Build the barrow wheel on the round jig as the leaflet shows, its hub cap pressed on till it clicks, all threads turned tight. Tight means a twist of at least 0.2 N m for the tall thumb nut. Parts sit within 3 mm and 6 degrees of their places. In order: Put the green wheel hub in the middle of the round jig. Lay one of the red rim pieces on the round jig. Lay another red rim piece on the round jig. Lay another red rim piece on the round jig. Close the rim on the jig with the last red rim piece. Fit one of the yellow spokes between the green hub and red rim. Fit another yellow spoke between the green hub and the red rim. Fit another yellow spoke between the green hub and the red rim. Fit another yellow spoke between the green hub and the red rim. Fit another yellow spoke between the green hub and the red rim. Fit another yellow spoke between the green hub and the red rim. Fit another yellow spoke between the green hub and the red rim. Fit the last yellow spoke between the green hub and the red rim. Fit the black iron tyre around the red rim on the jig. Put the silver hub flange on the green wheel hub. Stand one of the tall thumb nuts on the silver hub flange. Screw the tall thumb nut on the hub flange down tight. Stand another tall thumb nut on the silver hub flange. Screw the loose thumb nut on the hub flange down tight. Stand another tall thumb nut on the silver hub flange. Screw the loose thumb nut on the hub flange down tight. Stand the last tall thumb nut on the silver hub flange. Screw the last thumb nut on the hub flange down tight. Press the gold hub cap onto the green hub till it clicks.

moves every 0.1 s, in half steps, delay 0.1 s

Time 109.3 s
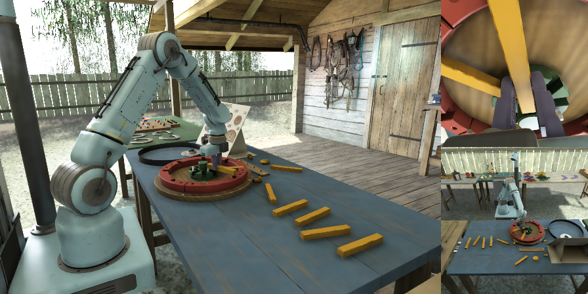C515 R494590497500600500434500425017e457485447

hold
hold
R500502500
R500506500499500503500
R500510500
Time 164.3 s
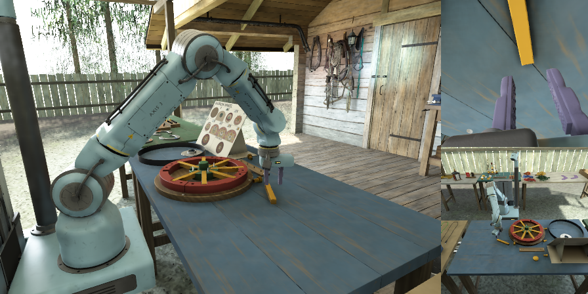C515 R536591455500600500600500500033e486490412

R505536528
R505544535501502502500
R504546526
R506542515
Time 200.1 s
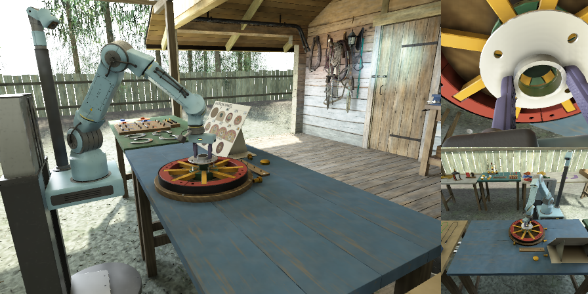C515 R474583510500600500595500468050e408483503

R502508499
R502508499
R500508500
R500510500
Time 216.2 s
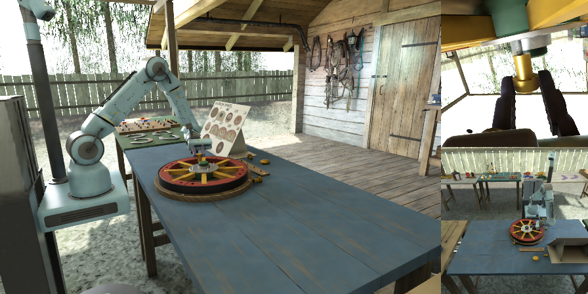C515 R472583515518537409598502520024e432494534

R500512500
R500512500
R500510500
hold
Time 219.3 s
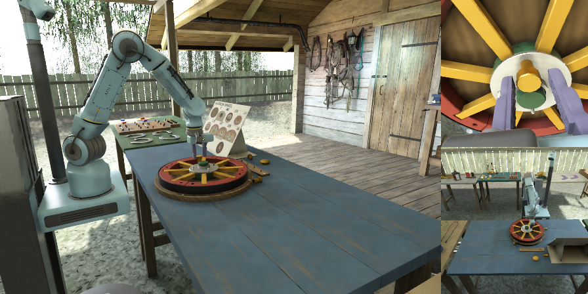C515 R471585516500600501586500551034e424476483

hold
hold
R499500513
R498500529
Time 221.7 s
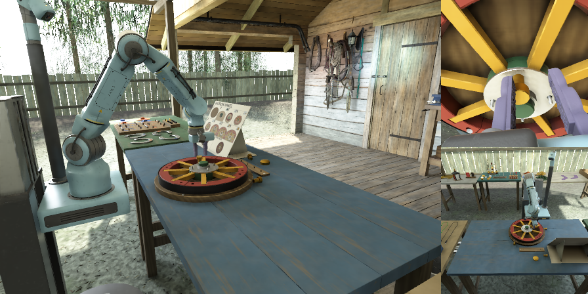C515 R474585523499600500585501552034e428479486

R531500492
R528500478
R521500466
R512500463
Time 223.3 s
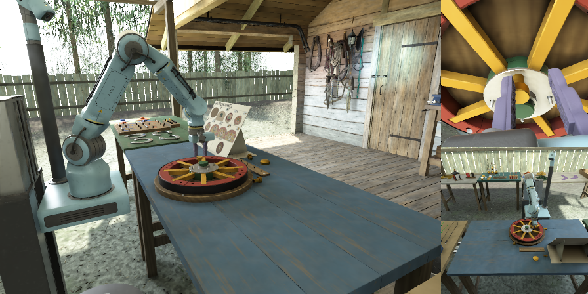C515 R473585523499600500585501553034e426478486

R531500492
R528500478
R519502467
R512502463
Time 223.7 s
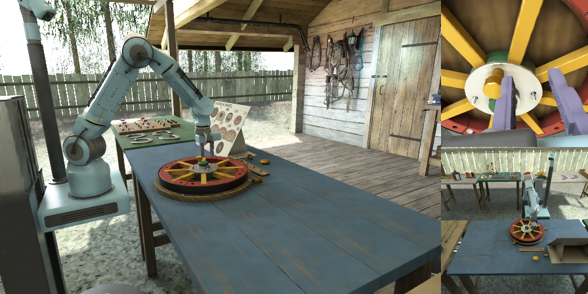C515 R480586520499600501585500553034e430480484

R496500467
R480500469
R468500478
R464500490
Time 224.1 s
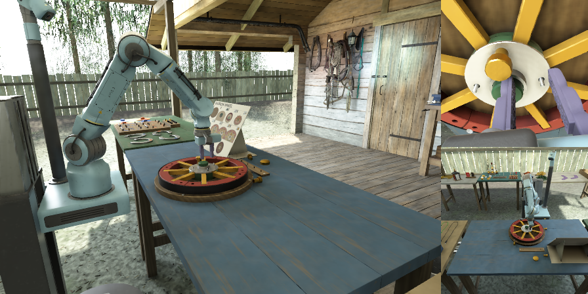C515 R478586514500600500585500552034e427479481

R464500507
R467500519
R476500522
hold
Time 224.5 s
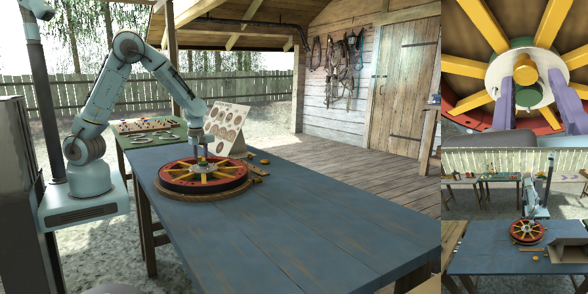C515 R472586515499600500585501553034e425477482

hold
hold
R501500502500500500466
hold
hold
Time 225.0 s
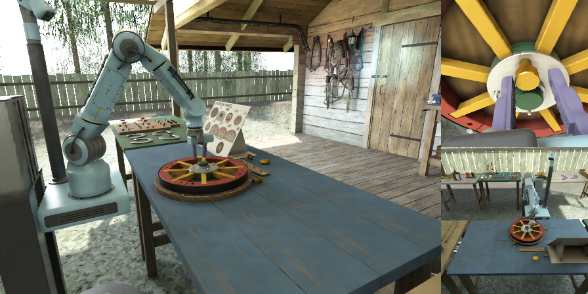C515 R471586516499600500585501552034e424477483

hold
hold
hold
R498500501500504500500
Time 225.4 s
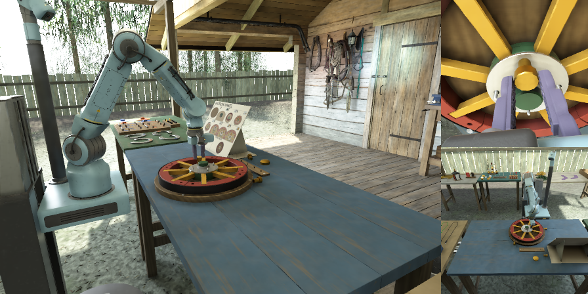C515 R472586516499600500585501552025e424477483

R498500501500524500500
R497500503500550500500
R497500508500572500500
R497500510500582500500
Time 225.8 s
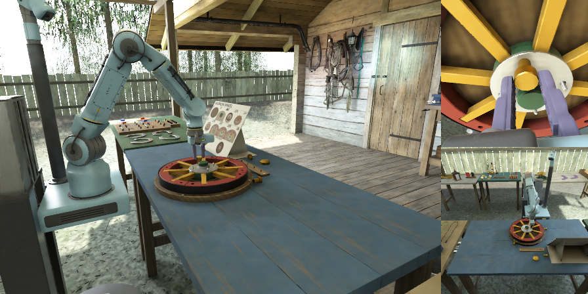C515 R471586517499600500596501529025e423476486

R498500507500568500500
R500500504500544500500
R499500498500490500500
hold
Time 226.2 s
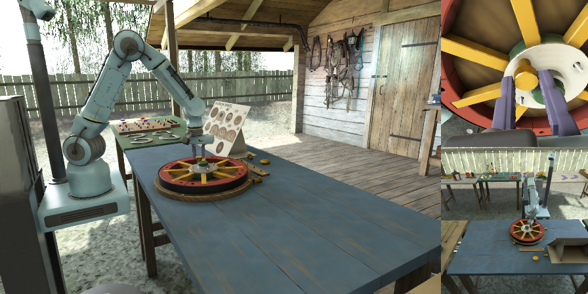C515 R471586518499600501599501489025e423475489

hold
R500500500
hold
R500500500500502500500
R501500502500518500500
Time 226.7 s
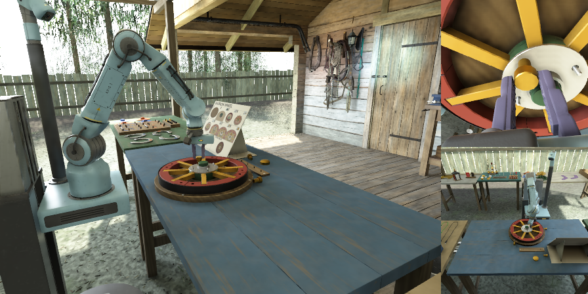C515 R471586518499600501600501499025e423476488

R500500504500536500500
R500502506500554500500
R503502507500564500500
R503502507500568500500
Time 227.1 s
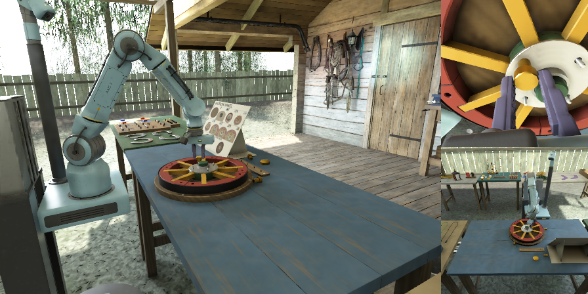C515 R471586518499600501597501476025e422475491

R505502507500568500500
R505502507498568501500
R505502507498566501500
R506504504500568500500
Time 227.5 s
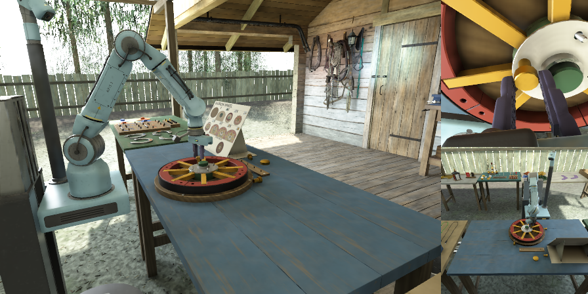C515 R472586520500600500574500432025e422475496

R506504504500566500500
R505504502500558500500
R503504501500544500500
R500504500501524502500
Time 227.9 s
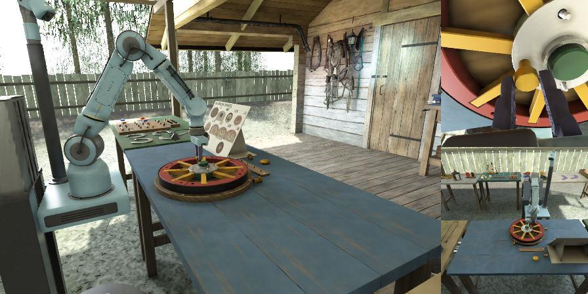C515 R473586521500600500536500407025e421475500

hold
hold
R500500500500500500500
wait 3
R500500500500500500510
hold
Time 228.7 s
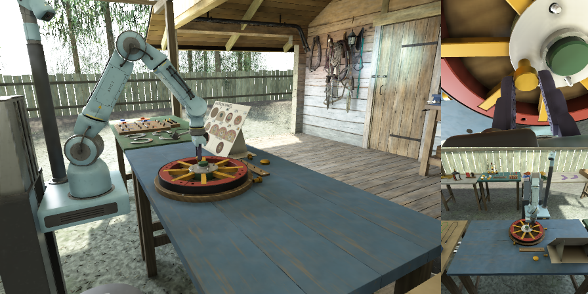C515 R473586521500600500526500403025e421475501

hold
hold
R500498500
R500486504
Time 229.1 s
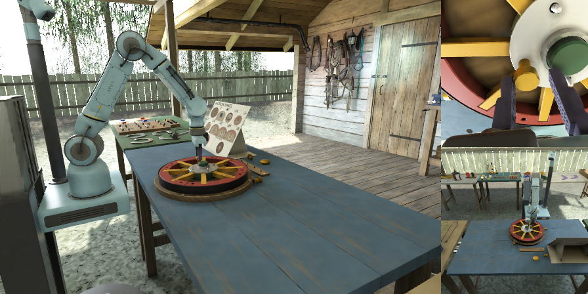C515 R473586521500600500526500403035e421475501

R500472506500500500504
R515458501
R536454493
R566472481
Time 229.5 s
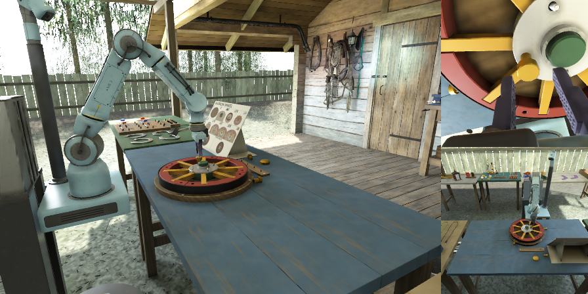C515 R476579521500600500526500403039e419474499

R590498472
R607514465
R609518466
R609520466
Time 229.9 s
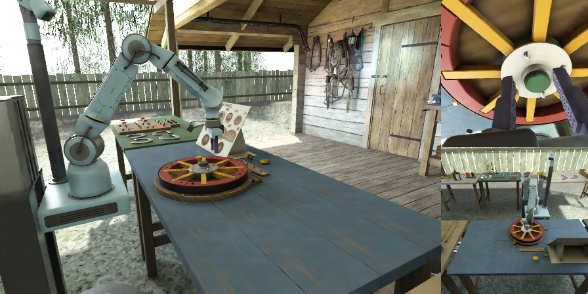C515 R493578516499600500526500403039e429480498

R611522465
R609520466
R608520469
R598526471
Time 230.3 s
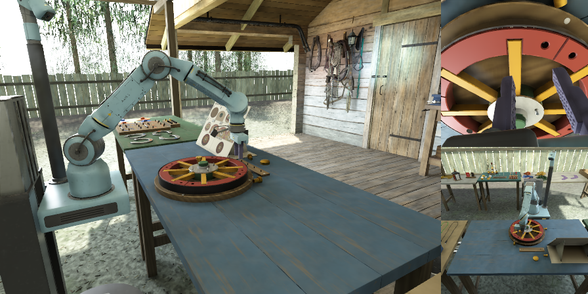C515 R520583508499600500526500403039e450499495

R579530476
R550526485
R523522493
R506510498
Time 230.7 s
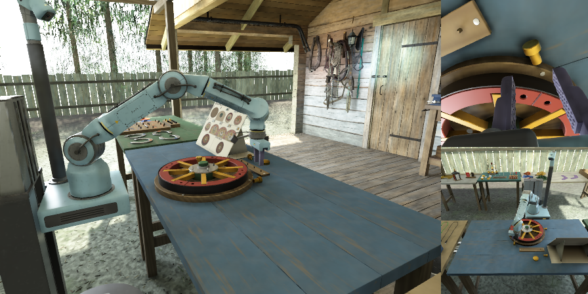C515 R535589504499600500526500403039e459511494

hold
hold
R500510500
R500524500
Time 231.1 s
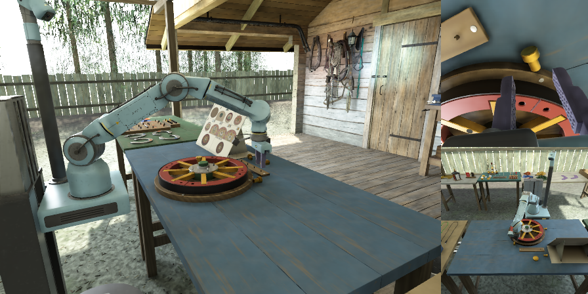C515 R535589504500600500526500403039e459511494

R501538497500502500500
R500546496
R500546494
R500540496
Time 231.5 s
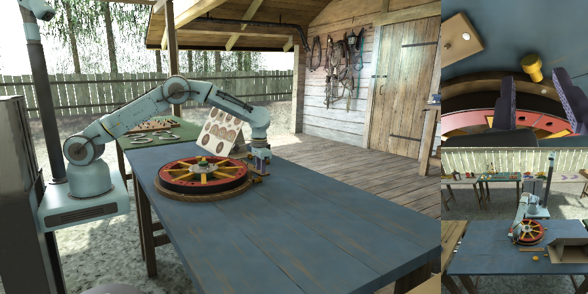C515 R535598503499600500525500403039e461515494

R501530497
R499522498500500500461
R500510500
R500502500
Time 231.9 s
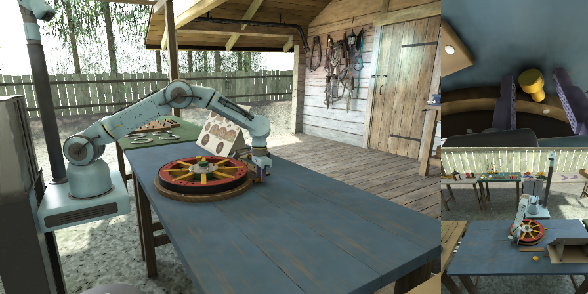C515 R535604502500600500525500403039e462517493

hold
hold
hold
R500498500
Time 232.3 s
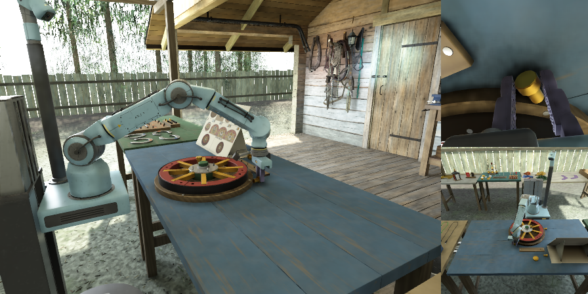C515 R535604502500600500525500403026e462517493

R500486500
R500466500
R499440496
R496426489500494500500
